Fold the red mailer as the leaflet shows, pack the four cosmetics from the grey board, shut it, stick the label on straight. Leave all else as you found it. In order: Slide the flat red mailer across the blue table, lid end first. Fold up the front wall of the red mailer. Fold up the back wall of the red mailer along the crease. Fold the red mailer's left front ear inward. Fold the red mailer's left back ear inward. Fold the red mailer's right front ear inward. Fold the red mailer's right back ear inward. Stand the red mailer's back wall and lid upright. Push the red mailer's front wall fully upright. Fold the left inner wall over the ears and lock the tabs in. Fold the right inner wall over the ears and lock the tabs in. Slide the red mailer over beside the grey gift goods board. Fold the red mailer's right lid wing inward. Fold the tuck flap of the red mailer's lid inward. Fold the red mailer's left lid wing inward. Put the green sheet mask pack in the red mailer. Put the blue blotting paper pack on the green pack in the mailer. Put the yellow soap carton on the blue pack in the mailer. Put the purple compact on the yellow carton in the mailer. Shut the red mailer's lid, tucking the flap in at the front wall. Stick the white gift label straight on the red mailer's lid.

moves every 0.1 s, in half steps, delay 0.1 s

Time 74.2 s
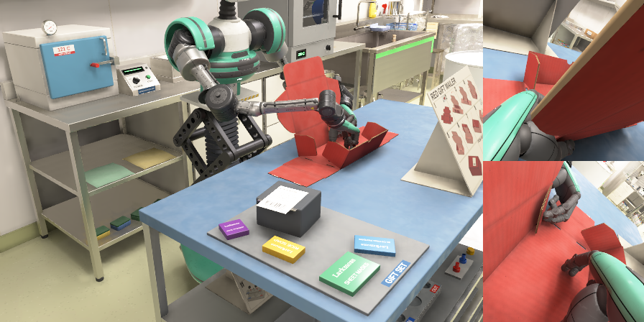C523 R578638590501600500571499570091t515493624i524599625m506598624r490541564l478539558e484594594 L579632628432547444436500577010t514467625i523442625m506442624r490458559l478459553e560618750

L508504497500474500500t501498499m500501500
L507504499500474500500t501498499i500499500m500499500
L507502499500474500500t500501499i500495500m500495500
L506502501500474500500t501505499i500491500m500489500r500500502l500500502
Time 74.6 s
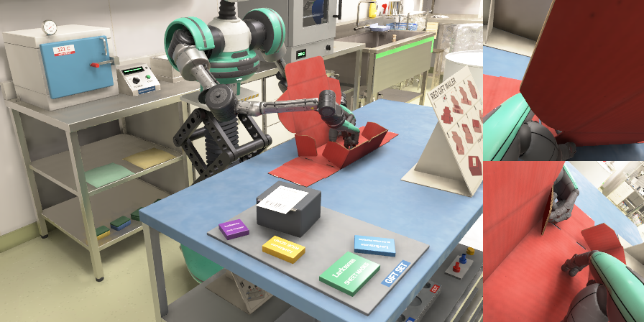C523 R578638590501600500571499570091t515493624i524599625m506598624r490541564l478539558e484594594 L581632628444547432423500564015t514471625i523440625m506440624r490458558l479459553e555619753

L506502501500474500500t501500499i500496500m500493501r500501503l500501502
L507502503502474501500t501505499i500492500m500492501r500502503l501502503
L509502504502474501500t501508499i500489500m500493501r500502503l501502503
L509504504500472500500t502508500i500488500r500501503
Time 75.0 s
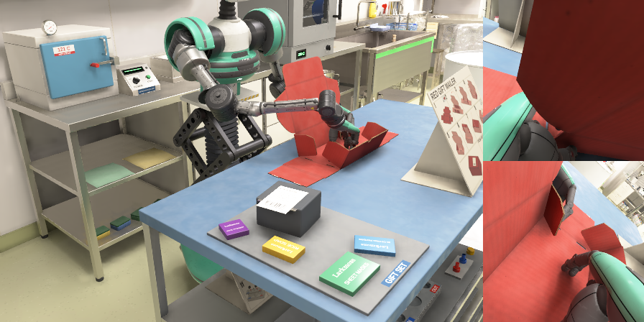C523 R578638590501600500571499570091t515493624i524599625m506598624r490541564l478539558e484594594 L582631629458547422412500548031t514477624i524432625m506430625r490460561l479461555e545623753

L505504509500472500500t502505500i500497500m500498500l500500502
L492504527500468500500t501505500i500498500m500497500r500500502
L483502541502468501500t501506500i500498500m500495500r500500502l500500502e396500509
L487502542502476501500t500504500e436488528
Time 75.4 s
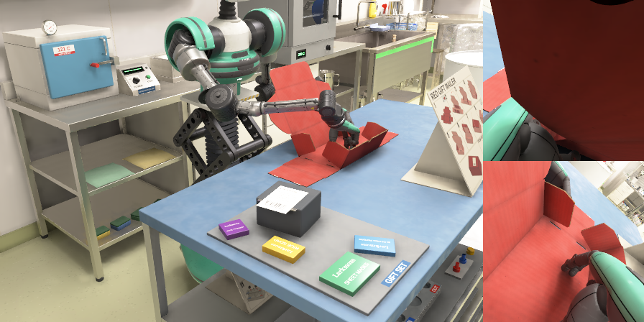C523 R578638590501600500571499570091t515493624i524599625m506598624r490541564l478539558e484594594 L583632634477546415404500526045t516485624i524424625m506425625r491460564l479461558e527627751

L501502540i500497500m500496500r500500502e492482547
L532504546500508500500t499501500i500496500m500496500l500499501
L560500541497520501500t499502500i500496500m500496500
L587488512489526504500t499507500i500491500m500491500
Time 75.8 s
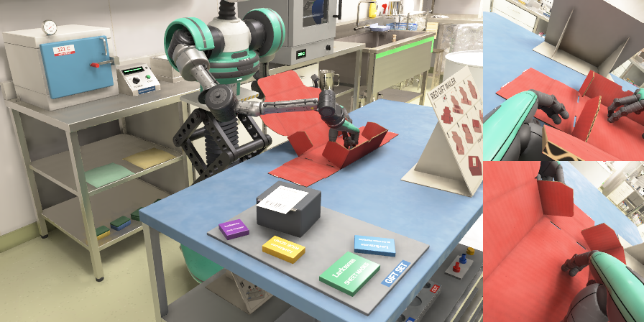C523 R578638590501600500571500570091t514493624i524599625m506599624r490541564l478539558e484594594 L585632644479547414403500524054t516488624i524419625m506419625r491460566l479461559e524623761

L594478482481526507500t500512500i500487500m500487500
L575470466479524508500t500516500i500484500m500483500
L542468462481518509500t500517499i500483499m500482500
L496468461483510508500t500513499i500488499m500487500
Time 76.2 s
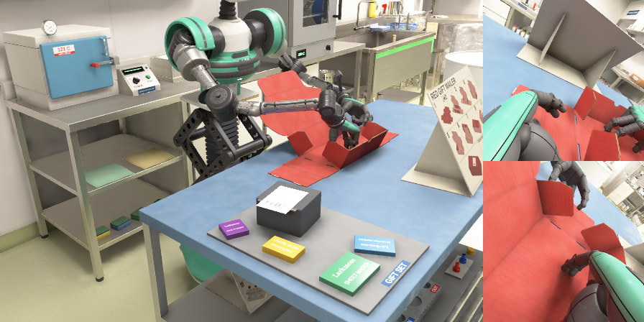C523 R578638590501600500571499570091t515493624i524599625m506598624r490541564l478539558e484594594 L600626641461534414409500542083t515502624i524404626m506404625r491460566l479461560e560607769

L453468454483506508500
L427466449482506509500
L430468452485506509500
L461482471
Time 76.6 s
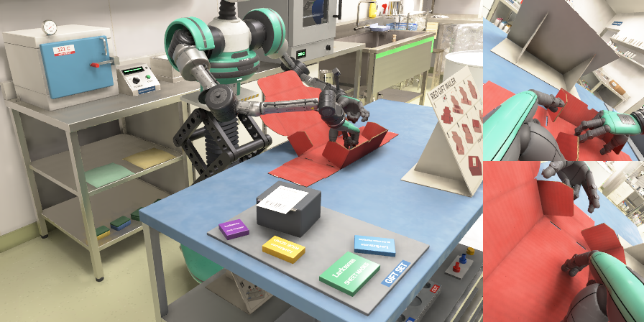C523 R578638590501600500571499570091t515493624i524599625m506598624r490541564l478539558e484594594 L589618632455520413411500546096t515512623i524394624m506394625r491460566l479461560e562609765

L488496488498502504500
L502500496499500502500
L504502495
hold
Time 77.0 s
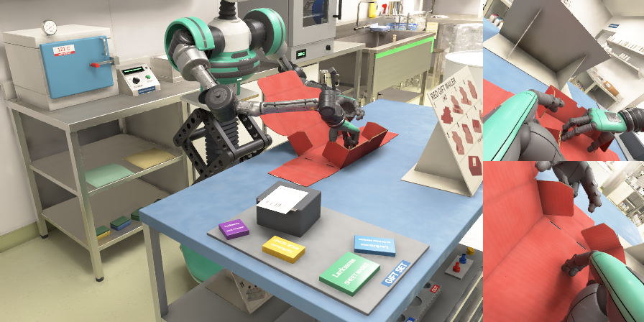C523 R578638590501600500571499570091t515493624i524599625m506598624r490541564l478539558e484594594 L586616630454517413412500547096t515512623i524394624m506394625r491460566l479461560e558613762

Li500499500
Lt500504499i500495498m500498499r499500501
Lt500512495i499486493m499491495r499499514l501502506
Lt499518489i498481488m499486491r497473542l499492531
Lt499520486i498481485m498479485r496430544l494456545
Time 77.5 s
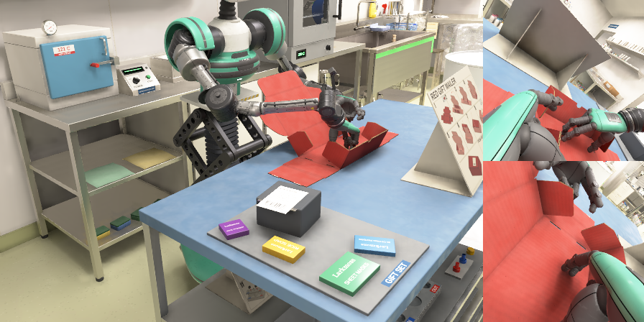C523 R578638590501600500571499570091t515493624i524599625m506598624r490541564l478539558e484594594 L586616630454517413412500547096t515516622i523391623m506391624r490461569l479461561e558613762

Lt500514488i498487488m499485488r497412523l489419522
Li499492492m499489491r500433498l489425498
Lt499503497l495456482
Lt498501499r501491494l501486489
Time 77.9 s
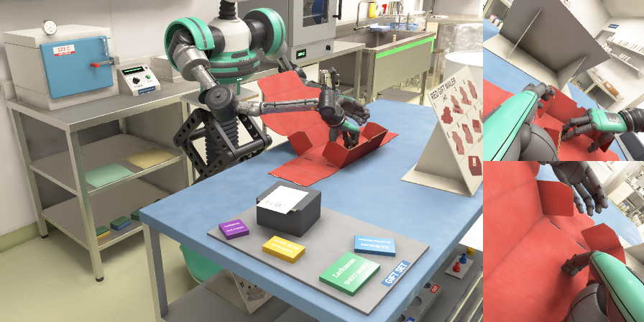C523 R578638590501600500571499570091t515493624i524599625m506598624r490541564l478539558e484594594 L586616630454517413412500547096t515536607i521371608m504371609r487375608l468385594e558613762

L504506495t501498501i500503502m500503502r500499501l502495495
L507520490t501496502m500502501
L512532484500502500500t502498501m500503502r500501502
L515532483t500496503i500503502r500501501
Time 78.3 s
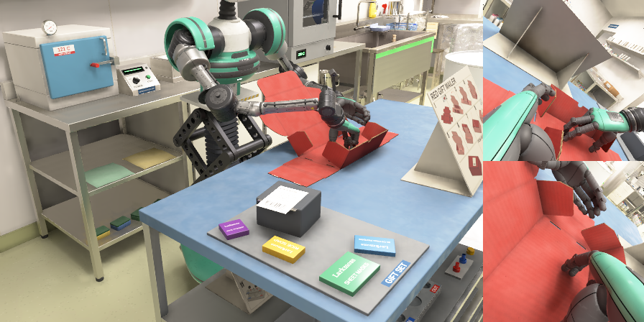C523 R578638590501600500571499570091t515493624i524599625m506598624r490541564l478539558e484594594 L586618629453517413412500547096t515534608i521373609m504372609r487371607l470377586e559613762

L515524487t500491506i500505503m500503501
L512518488t500499500i500500501m500499500
L513514486t499502498i500498499m500500501
L520512481502498501500t497504497
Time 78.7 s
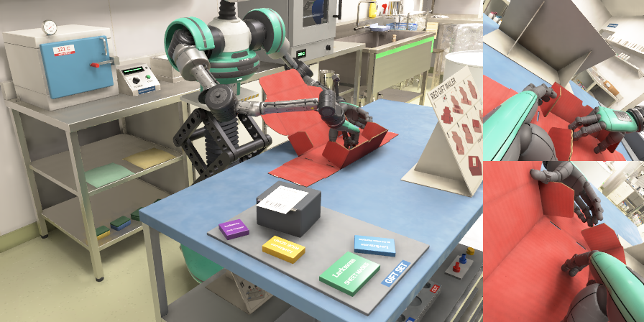C523 R578638590501600500571499570091t514493624i524599625m506599624r490541564l478539558e484594594 L588622626453517413412500548096t519531610i521375611m504373610r487372607l470377586e566609760

L525506474t494502499
L528504469501498498500
L527506466501498498500
L527510466499498497500t490498501
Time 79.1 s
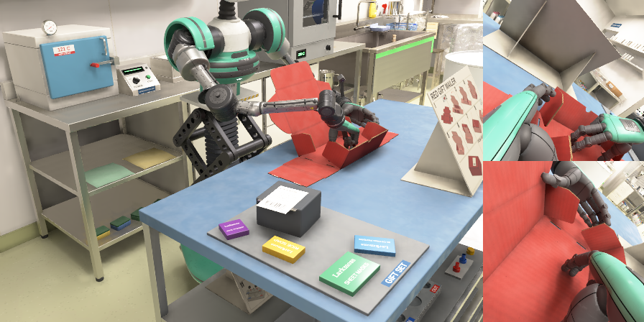C523 R578638590501600500571499570091t514493624i524599625m505599624r490541564l478539558e484594594 L594621622454517413412499547096t522536608i521373610m504373611r487372607l470377586e567611756

L526514468499498497500t489498501
L526520468499496497500t488498501
L521524470t486499500
L510528478t485499499e502504481
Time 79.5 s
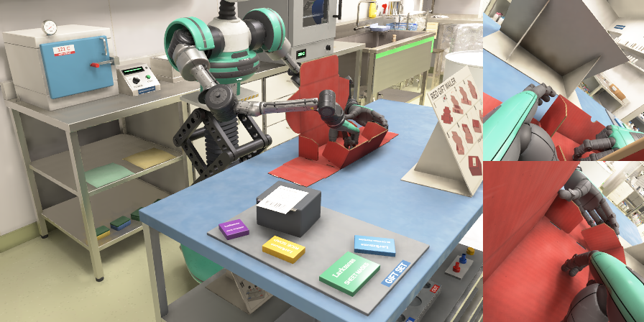C523 R578638590501600500571499570091t514493624i524599625m506599624r490541564l478539558e484594594 L600622616456517412411498545096t523534609i521373609m504373611r487372607l470377586e569612749

L502532490e492510490
L496528494t479496500e486512496
L494524493501500494500t475495501e484516497
Lt472494502e478522494
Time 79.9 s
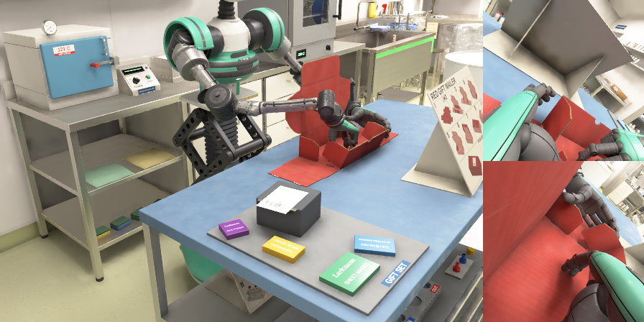C523 R578638590501600499571500570090t513494624i524599625m505599624r490541564l478539558e484594594 L601624615456517412410498544096t529537607i521373609m504373611r487372607l470377586e572610747

L491522491
L491520491t470493503
R499532493 L491518491t469492503
Re492516494 L489516490e487526500
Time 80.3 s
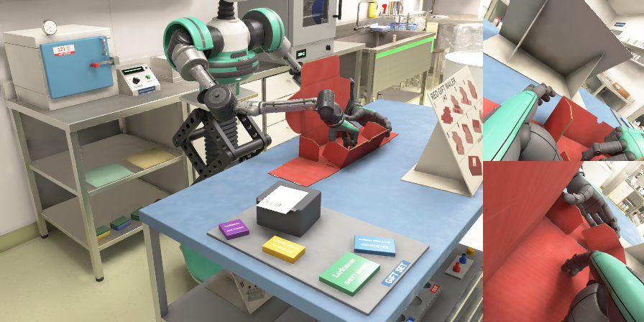C523 R577638590501600499571500570090t513494624i524599625m505600624r490541564l478539558e484594594 L602624616457522413411501545096t532537606i521373609m504373611r487372607l470377586e572611747

R498530495e492526488 Lt469491504e485540500
Re491536487 L484514488e487546500
Re493540486 Le498538504
Re496542485 L484512486492506490500t473492503e505540503
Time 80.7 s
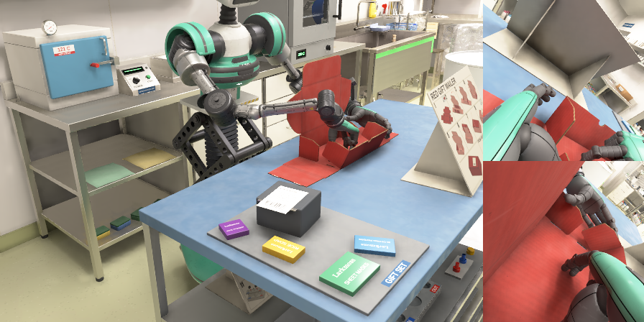C523 R577638590501600499571500570090t513494624i524599625m505600624r490541564l478539558e483598592 L603624616458518411409494542096t527536607i521373609m504373611r487372607l470377586e567619746

Re496544485 Le507542503
Re498544486 L490520489e504544502
Re498542486 Lt480495502e502544501
R497530492e500540487 L494526489t479495501e500542500
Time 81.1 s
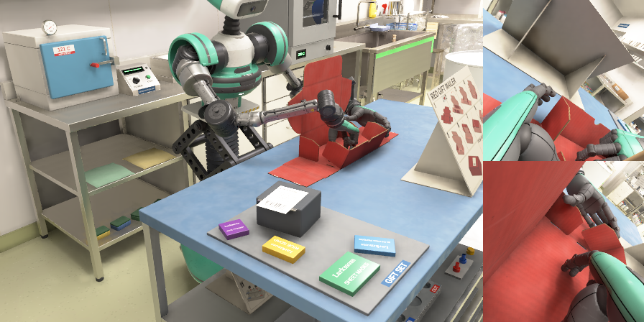C523 R578638590501600499571499570090t513493624i524598626m505599624r490541564l478539558e483605588 L601623616456518412410496544096t523532610i521373609m504373611r487372607l470377586e568629745

Re499536488 Lt479496501e496538498
R498532495e499528493 Lt479497500e494530499
R498534495e497522497 L498528490
Lt479498499
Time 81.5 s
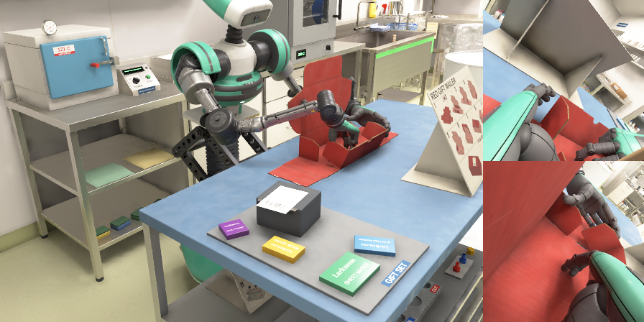C523 R578638590501600499571499570090t514493624i524599626m505599624r490541564l478539558e484611585 L601623615455518412411496545096t523532610i521373609m504373611r487372607l470377586e569636744

R497532492
Lt479498499
Lt479498499
hold
R497530492 L497530492t479498499
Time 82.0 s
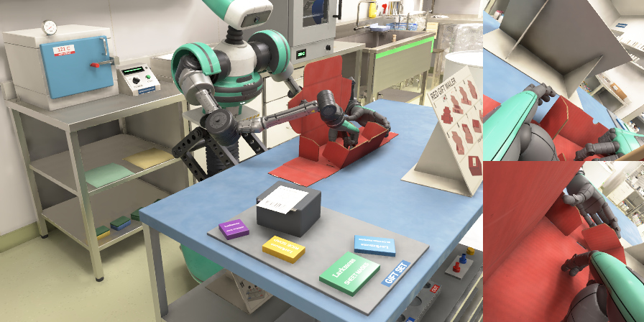C523 R578638590501600499571500570090t514494624i524599625m505599624r490541564l478539558e484612584 L601623615455517412411497545096t522533610i521373609m504373611r487372607l470377586e569637744

R501512487499496502500 L497532492495500491500t479499499
R508490484497492501500 L497532492494498489500
R515466483496492498500 L497532492494498489500
R521442488494492493500t500499500r500499501l500500501 L496532494t478498499
